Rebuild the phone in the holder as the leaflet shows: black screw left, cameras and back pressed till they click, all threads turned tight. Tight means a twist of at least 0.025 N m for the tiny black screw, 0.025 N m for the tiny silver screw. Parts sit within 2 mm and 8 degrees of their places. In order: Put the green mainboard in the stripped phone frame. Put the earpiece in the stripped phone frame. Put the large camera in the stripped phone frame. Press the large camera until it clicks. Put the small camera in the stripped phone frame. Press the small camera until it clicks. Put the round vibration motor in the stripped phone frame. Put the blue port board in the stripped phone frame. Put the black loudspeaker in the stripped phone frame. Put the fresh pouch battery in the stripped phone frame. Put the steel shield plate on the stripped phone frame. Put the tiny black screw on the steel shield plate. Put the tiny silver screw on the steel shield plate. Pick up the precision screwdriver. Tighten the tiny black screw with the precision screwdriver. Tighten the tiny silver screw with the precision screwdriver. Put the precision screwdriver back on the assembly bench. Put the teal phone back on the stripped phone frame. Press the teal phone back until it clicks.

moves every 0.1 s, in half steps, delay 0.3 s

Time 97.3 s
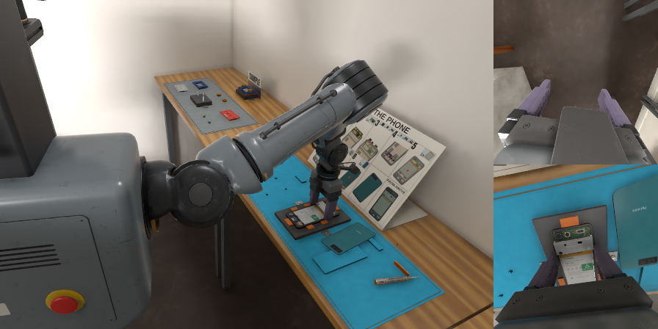C533 R562680464500600500544500410067e551560407 L407697459500600500598500519094e370663381

L500500500
hold
hold
R500502500500500500504
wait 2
R500500500
R500498500
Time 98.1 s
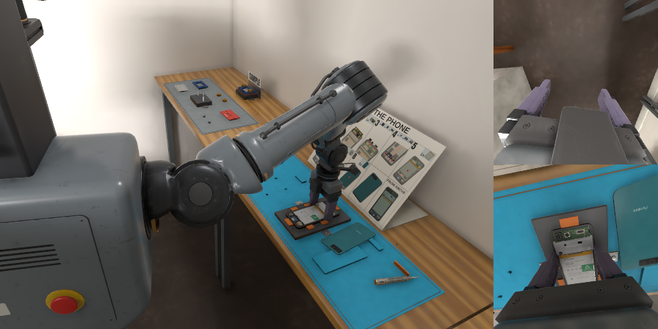C533 R562680464500600500544500410067e551560408 L408698459500600500598500519094e370663380

R500496500
hold
hold
R505488493500500502460
R515478481498498502460
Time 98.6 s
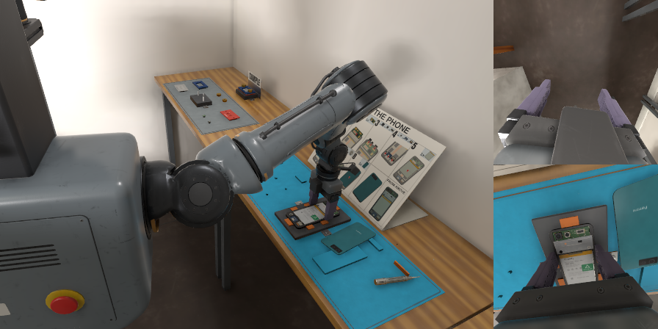C533 R562680464500600500544500410071e551560408 L407698459500600500598500519094e370663380

R536480455498496502460
R556488431497494505500
R570496420495492507460
R579500424495492505463
R587500433497492505500
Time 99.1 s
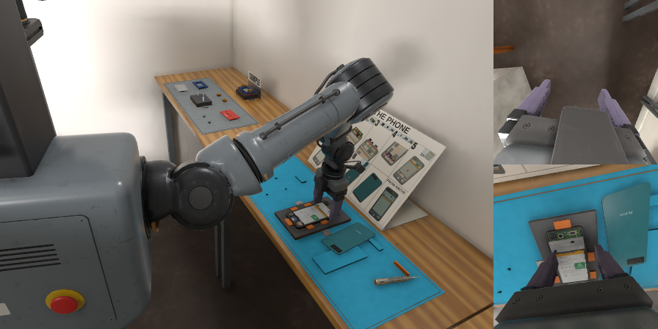C533 R566676459499600500546500411064e553557402 L407698459500600500598500519094e370663380

R593502442497492507500
R596504449495490507500
R600506459495490507500
R591512475497492505500
R576518484498494502500
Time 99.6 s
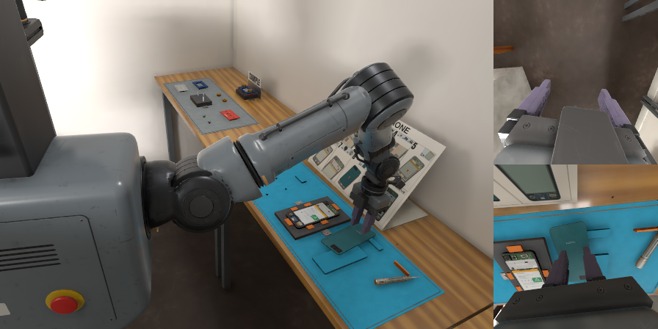C533 R589676440493600496552500415023e556557394 L407698459500600500598500519094e370663380

R545524492498496502500
R518528497
R504518501
hold
hold
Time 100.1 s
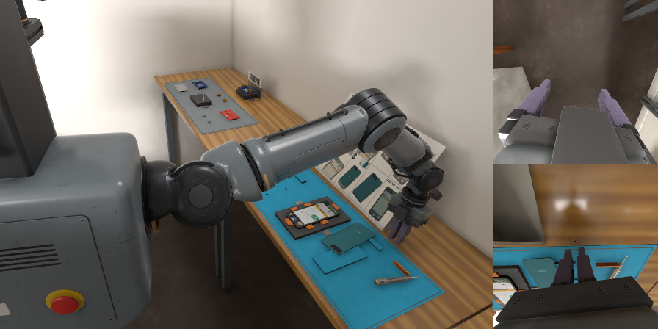C533 R610680433488599492558500419013e559571399 L408698459500600500598500519094e370663380

R500500500
hold
hold
hold
R500506500500500500497
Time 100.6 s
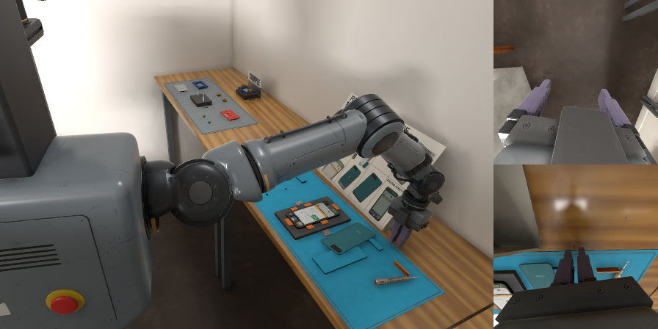C533 R611682433488599492558500419013e559573400 L407698459500600500598500519094e370663380

R500512500
R498512500
R498508500
R500506500
R500504500
hold
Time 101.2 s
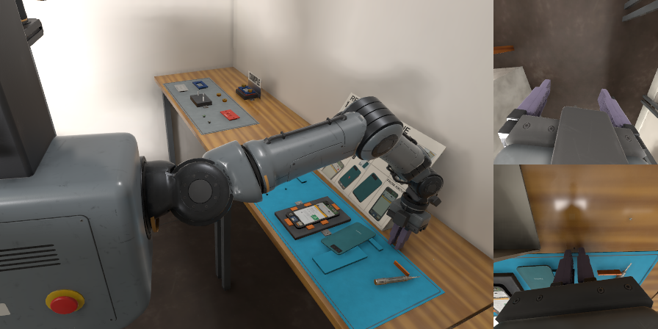C533 R611684433488599492558500419013e559574400 L407698459500600500598500519094e370663380

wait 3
R500500500500500498503
R500500500500500498503
R500500500500500500503
R500500500500500500503
R500500500500500500503
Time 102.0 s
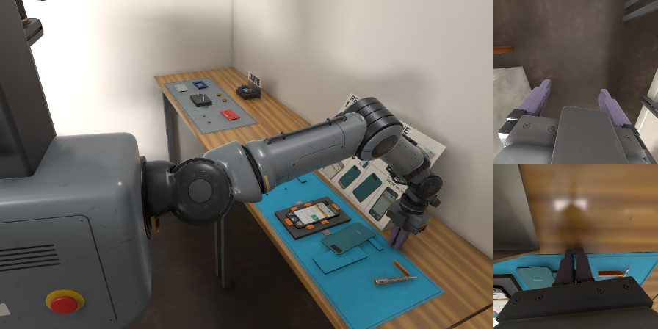C533 R611685433489599492558500419009e559575400 L408698459500600500598500519094e370663380

R500500502500500500497
hold
hold
hold
hold
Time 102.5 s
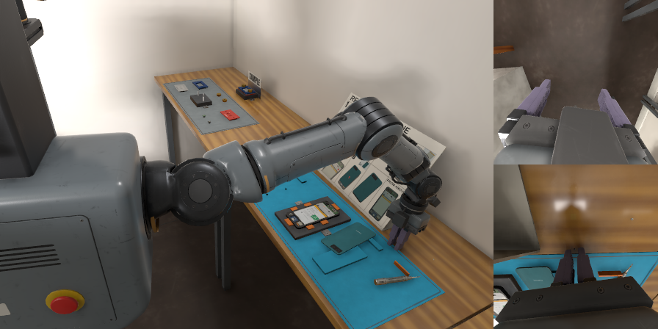C533 R611685433489599492558500419010e559575400 L407698459500600500598500519094e370663380

R500500500500500500497
hold
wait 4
R498478500
R488458500
R448458506
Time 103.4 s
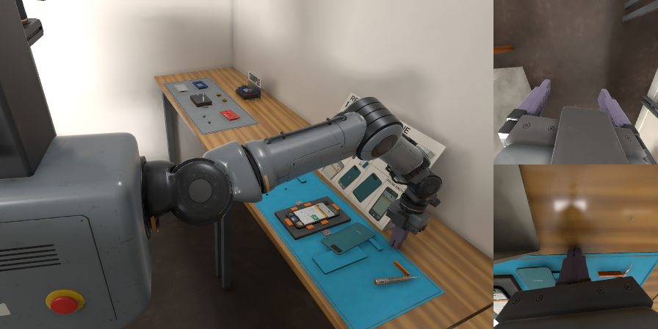C533 R611685433489599492558500419003e559575400 L407698459500600500598500519094e370663380

R406472511e485426476
R386484523e483438485
R382492534500500502500e485456495
R390494551
R397498568
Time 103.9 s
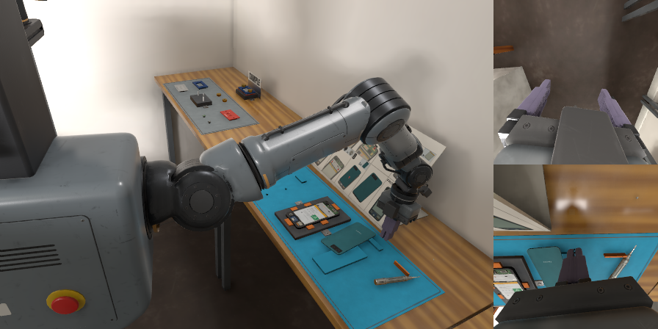C533 R600677434489599492558500419003e557562396 L408698459500600500598500519094e370664381

R410500582
R420500592
R438502593
R455506586
R471512560
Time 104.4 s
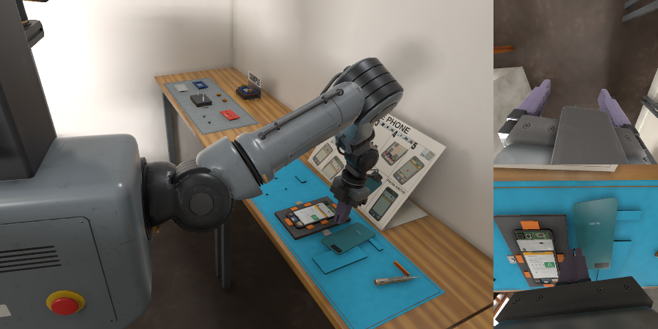C533 R570676450489599492558500419003e553557400 L408698459500600500598500519094e370664381

R486518533
R496512513
hold
hold
hold
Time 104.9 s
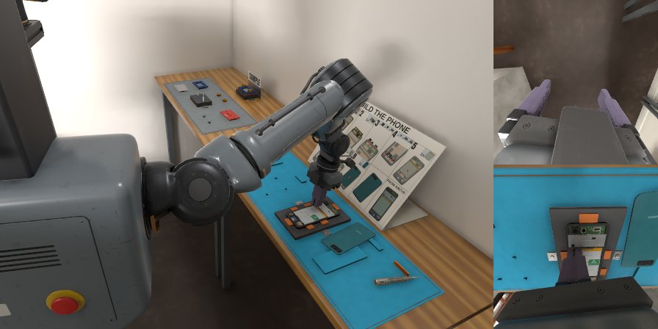C533 R559678469489599492558500419003e546562415 L407698459500600500598500519094e370664381

hold
hold
hold
R500500500498506500500
R500500500498510498500
hold
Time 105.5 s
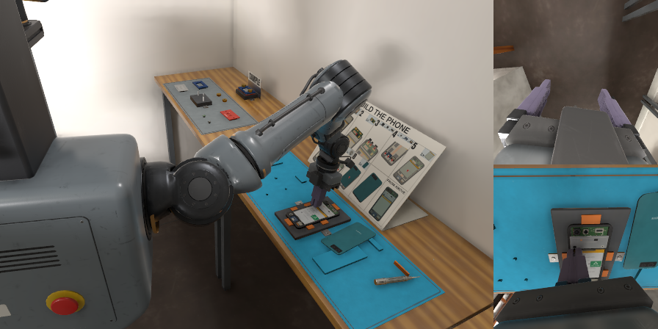C533 R559679470489599492558500419003e546562415 L407698459500600500598500519094e370664381

R500500500500502500500
hold
hold
hold
hold
hold
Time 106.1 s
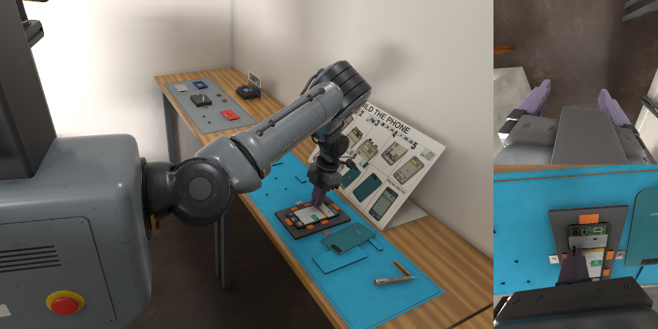C533 R559679470489599492554499416003e546563415 L407698459500600500598500519094e370664381

R500500500500496500500
R500500500502492500500
R500500500502494500500
hold
hold
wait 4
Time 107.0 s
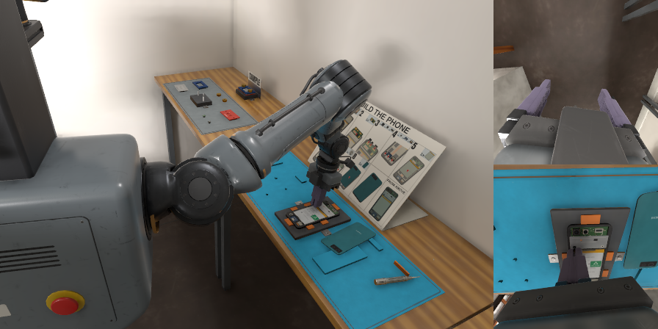C533 R559679470489599492558500418003e546562415 L407698459500600500598500519094e370664381

R500502500 L500502500
R500506500e496506503 L500506500e500508500
R500510500 L500510500e500512500
hold
hold
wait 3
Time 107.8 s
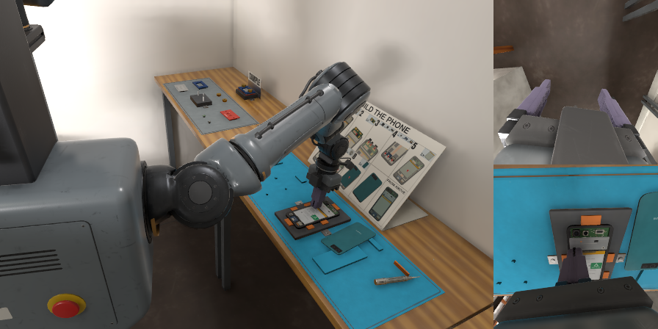C533 R559680469489599492558500418003e546563415 L407699459500600500598500519094e370665381

R500502500500500500510
hold
hold
hold
hold
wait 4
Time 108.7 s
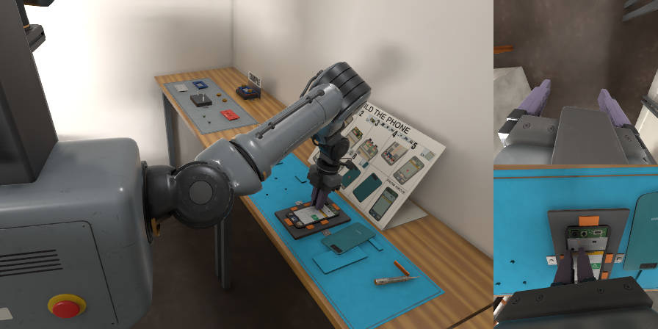C533 R559680469489599492558500418012e546563415 L408700458500600500598500519094e370665381

hold
R496498503
R496494503
R496492503
R500490500
hold
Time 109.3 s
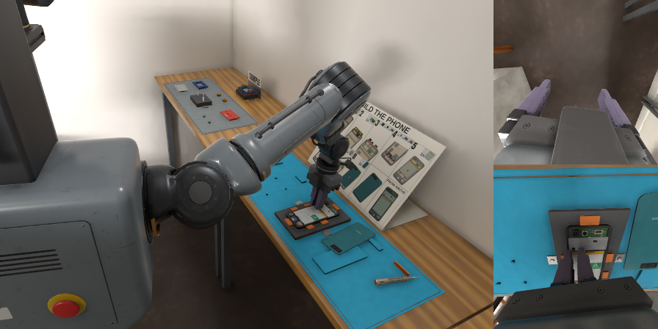C533 R559680469489599492558500418013e546563415 L408700459500600500598500519094e370665381

hold
R500500500
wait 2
R510492490500492500500
R522484478502480502500
R549486456506460501500
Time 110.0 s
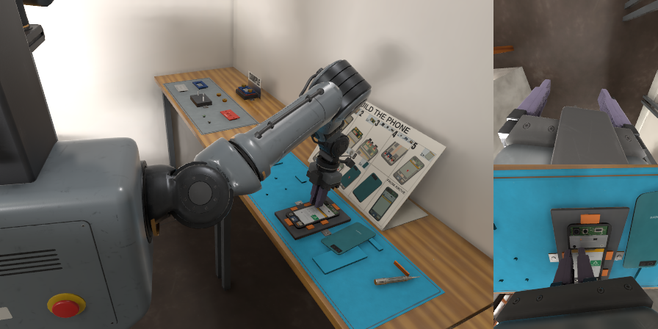C533 R559678469489599492558500418013e546562415 L407699459500600500598500519094e370665381

R573494435508444500500
R586500425508436500500
R590500426508434500500
R593500430508434499500
R597500431508434499500
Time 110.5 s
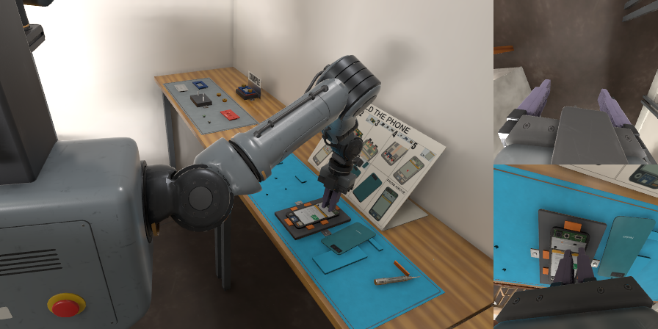C533 R569675460491599493579503438013e548558408 L407699459500600500598500519094e370665381

R597502433508434499500
R600504437506436499500
R601502440506438497500
R601502442506438497500
R603506444506440497500
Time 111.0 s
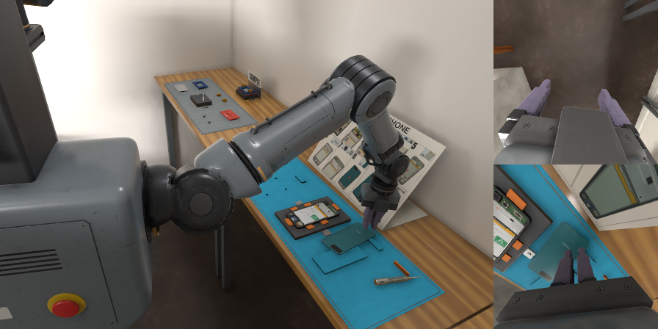C533 R596676441494600496600505498013e552556401 L407699459500600500598500519094e370665381

R602508446503442495500
R595512452503446495500
R581518463504456497500
R549524479502474498500
R521528490502488498500
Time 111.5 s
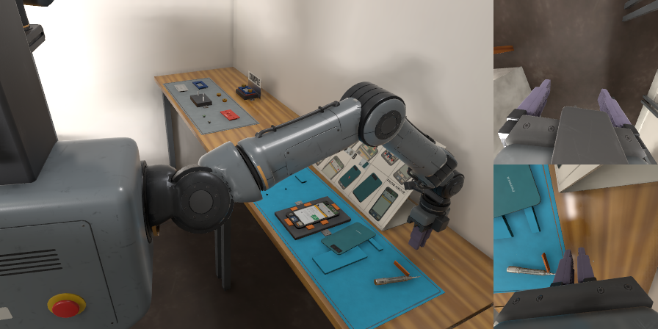C533 R624677425498600499584502554013e558568398 L408699459500600500598500519094e370665381

R506518499
R502506502
hold
hold
hold
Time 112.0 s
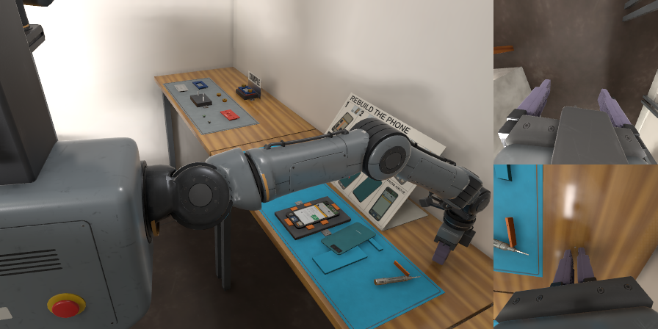C533 R636682419500600500569500572013e562582394 L407699459500600500598500519094e370665381

hold
hold
R500506500500500500497
R500512498
R498514498
R498510500
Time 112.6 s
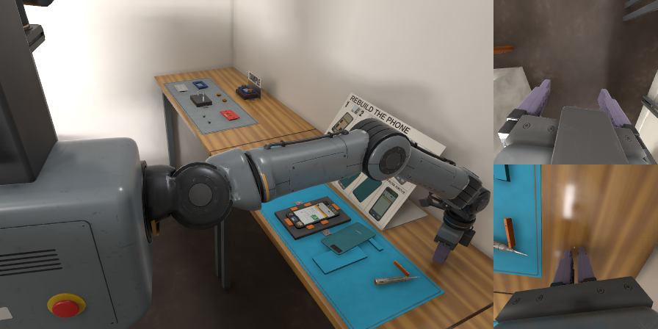C533 R636683419500600500570500572013e562582394 L407699459500600500598500519094e370665381

R500506500
hold
R500502500
hold
hold
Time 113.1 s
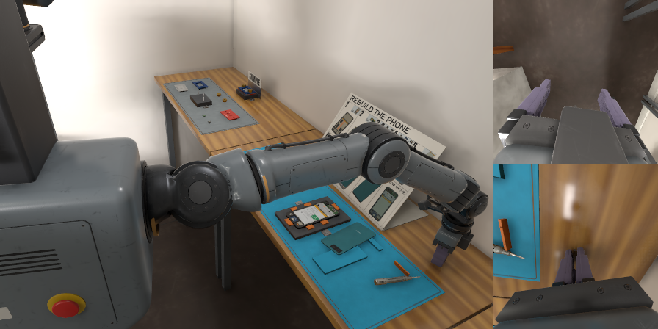C533 R636685419500600500570500572009e562584394 L407699459500600500598500519094e370665381

R500500500500500500503
R500500500500500500503
R500500500500500500503
R500500500500500500497
hold
hold
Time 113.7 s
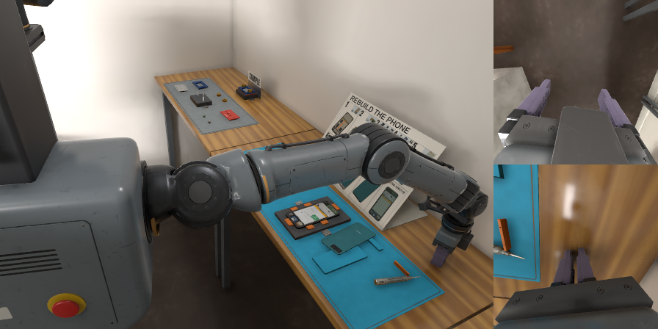C533 R636685419500600500570500572012e562584394 L407699459500600500598500519094e370665381

hold
R500500500500500500497
hold
hold
hold
hold
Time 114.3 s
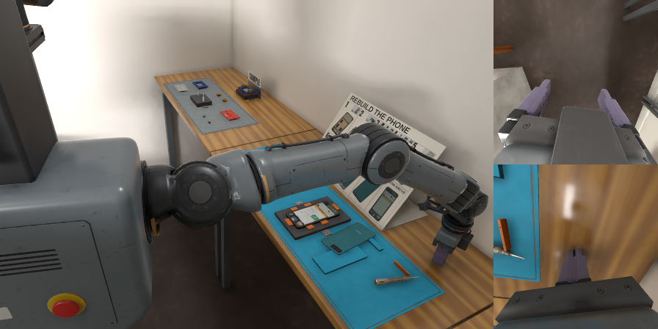C533 R636685419500600500570500572003e562584394 L407699459500600500598500519094e370665381

R500500500500500500496
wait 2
R498478500
R491458506500506500500
R458458526500526500500
R421470543498546500500
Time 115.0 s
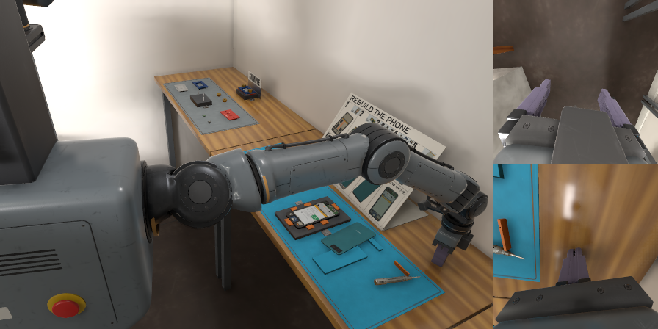C533 R636685419500600500570500572002e562584394 L407700459500600500598500519094e370665381

R398480554498556500500
R393490559500560502500
R393494559500560502500
R393496559498560502500
R393498559498560500500
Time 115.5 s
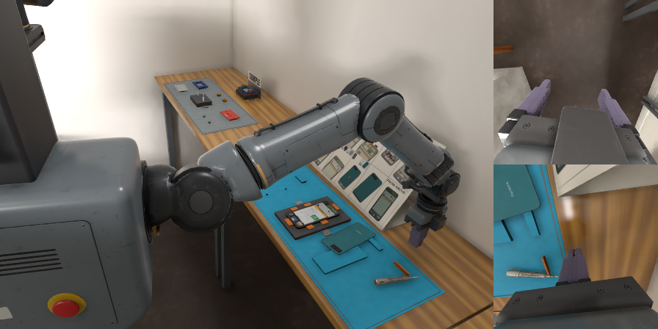C533 R618676429501600500591499542002e556564399 L407699459500600500598500519094e370665381

R393500559500560500500
R393502559500562500500
R395502558500560500500
R404504553500556502500e492502514
R417506546500548502500
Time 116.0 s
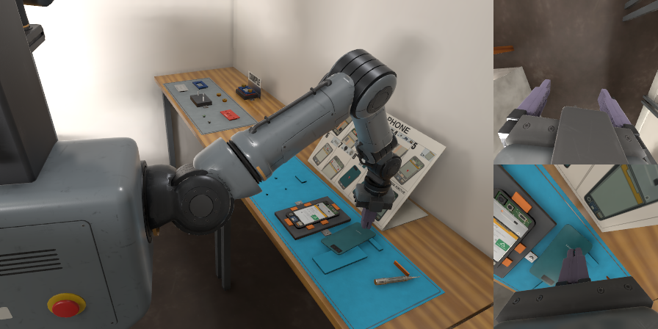C533 R588676445500600500599500485002e551553400 L407699459500600500598500519094e370665381

R445514531500532500500
R470518516500518500500
R489514504
hold
R500500502
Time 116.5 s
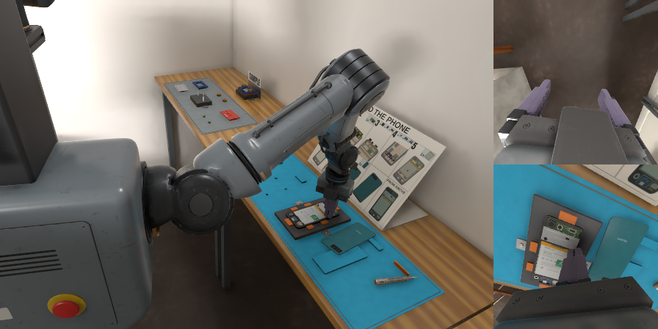C533 R566678457500600500584500445002e549554404 L407699459500600500598500519094e370665381

hold
hold
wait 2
R500500500500502500500
R500500500500504500500
hold
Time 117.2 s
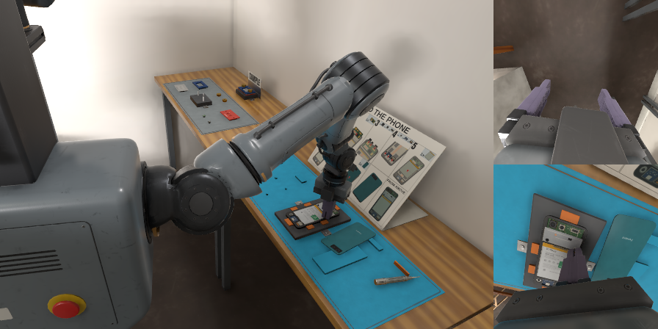C533 R566679457500600500583500444002e549555405 L407699459500600500598500519094e370666381

hold
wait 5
R498502500500498500500
R496502499
R500502498500498500500
R504500499
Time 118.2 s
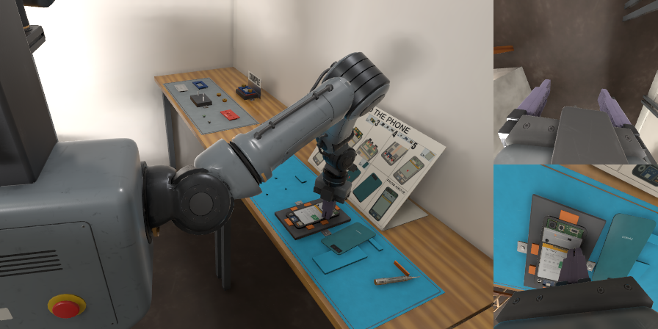C533 R566679457500600500582500442002e549556404 L407699459500600500598500519094e370666381

hold
hold
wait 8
R502500498
R500500500
hold
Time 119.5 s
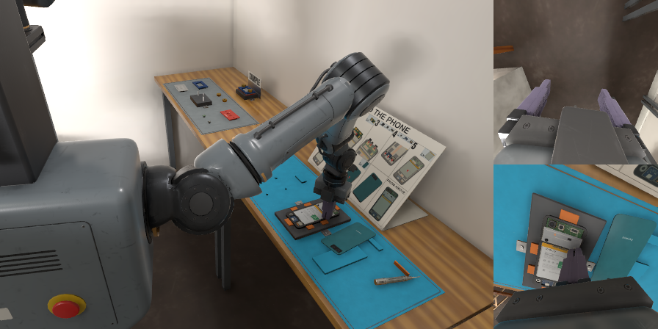C533 R566680457500600500583500444002e549556404 L407699459500600500598500519094e370666381

hold
R500500502
hold
hold
hold
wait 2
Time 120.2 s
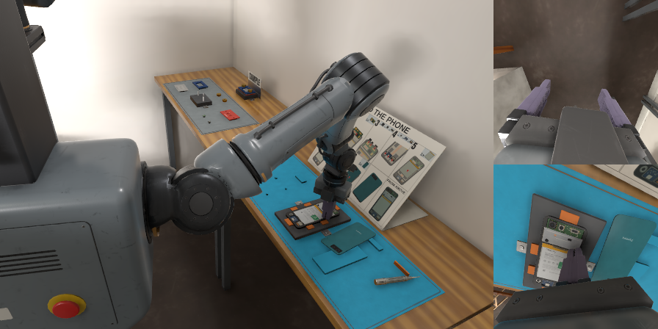C533 R566680457500600500583500444002e549556405 L407699459500600500598500519094e370666381

hold
hold
R500500502
R502500502
hold
R498500498
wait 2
R500500500
hold
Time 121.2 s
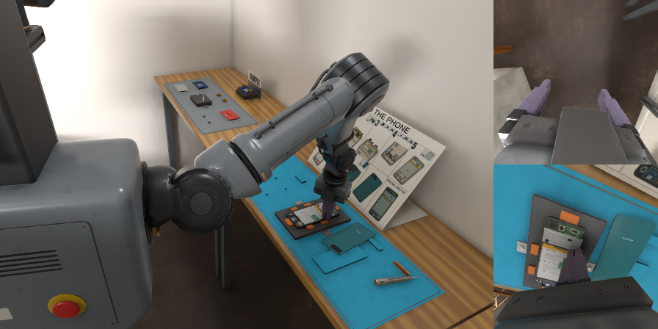C533 R566680457500600500583500444002e549556405 L408699459500600500598500519094e370666381

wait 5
R500500500500504500500
R500500500500506500500
R500500500500504500500
hold
hold
hold
hold
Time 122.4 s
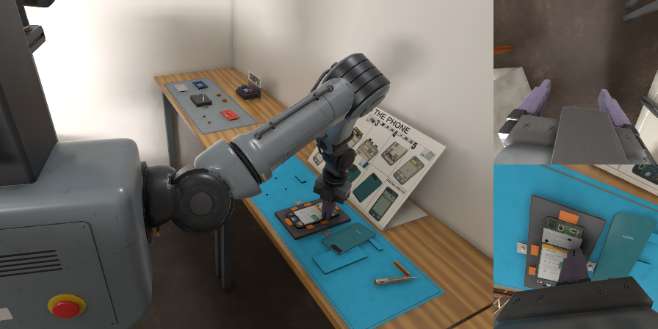C533 R566680457500600500581500441002e550556404 L407699459500600500598500519094e370666381

hold
hold
R500502500 L500502500
R500504500 L500504500
R500506500 L500506500
hold
hold
R500502500500500500510
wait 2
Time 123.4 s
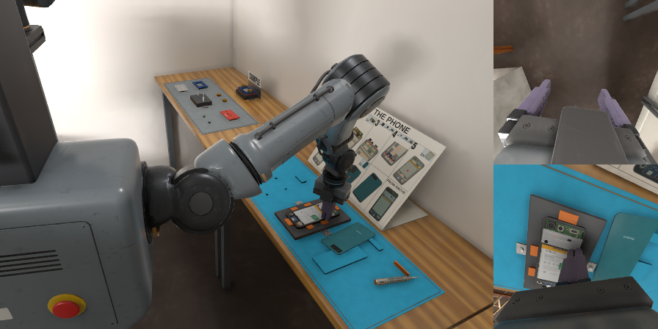C533 R566680457500600500581500441002e550557405 L408700459500600500598500519094e370666380

hold
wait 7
R500498498
R500494498
R500490500
R500490500
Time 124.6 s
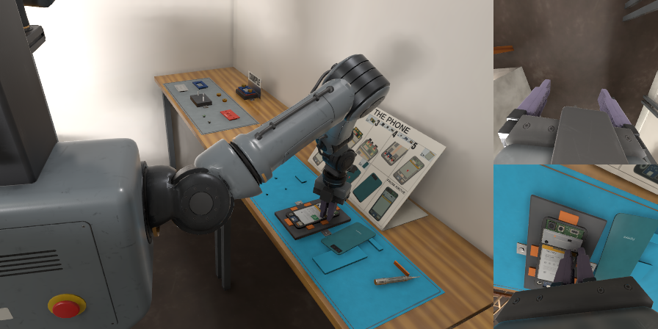C533 R565680458500600500581500441012e550557405 L407700459500600500598500519094e370666380

hold
hold
hold
R505490493500490500522
R508482480500476500500
R517484460500454500500
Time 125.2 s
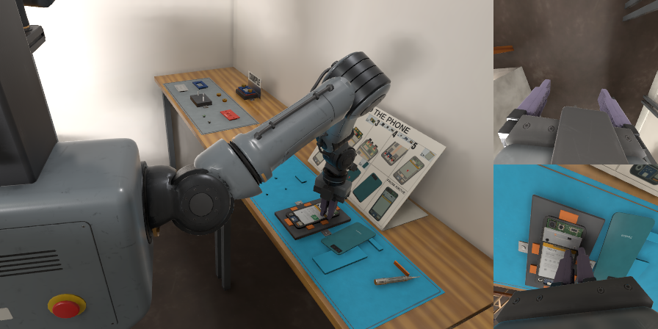C533 R565679457500600500581500441012e550555404 L407700459500600500598500519094e370666380

R525492440500430500500
R530498429500418500500
R531500427500416500500
R532500429500416500500
R530498429500416500500e480478500
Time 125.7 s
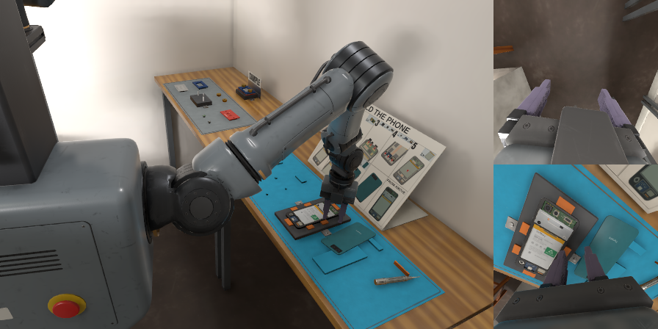C533 R569676449500600500596500472034e548549400 L407700459500600500598500519094e370666380

R529500427500414500500
R529500427500414500500
R531500427500414500500
R531502427498414500500
R532502429498416500500
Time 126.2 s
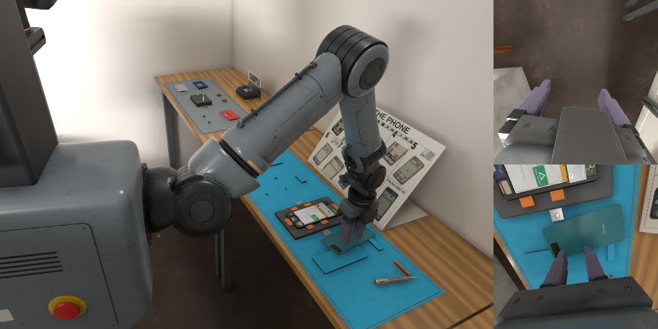C533 R578676429500600500586500551034e544542398 L407700459500600500598500519094e370666381

R530504429500416500500
R526506434500422500500
R522508445500436500500
R516514465500458500500
R508518480500478500500
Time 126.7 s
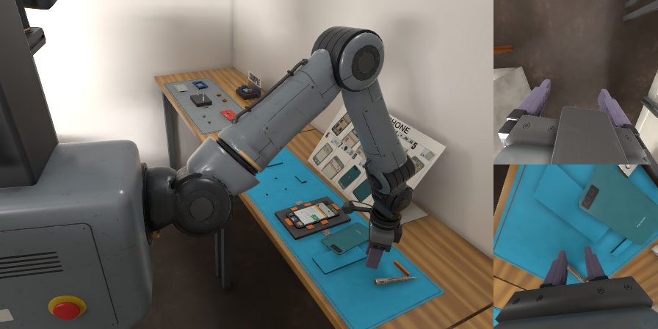C533 R586676409500600500521500598034e543542400 L407700459500600500598500519094e370666381

R503514493500490500500 L500500500
hold
hold
hold
hold
